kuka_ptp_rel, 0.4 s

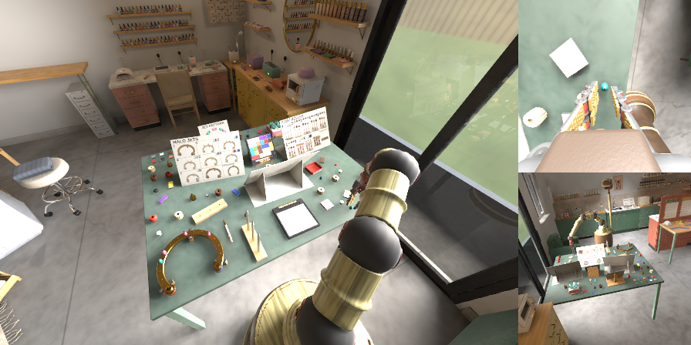R joints 58 42 27 66 0 44 25, 403 -594 46, 0 0 -100, -99 -12 0, 27. Torso joints 277. Base. Camera 50 150 951, 64 -28 -72, -41 -91 0

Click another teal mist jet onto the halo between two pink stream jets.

PTP_REL {A1 -0.05, A2 1.40, A3 0.53, A4 -0.52, A5 0.02, A6 -1.43, A7 0.04}
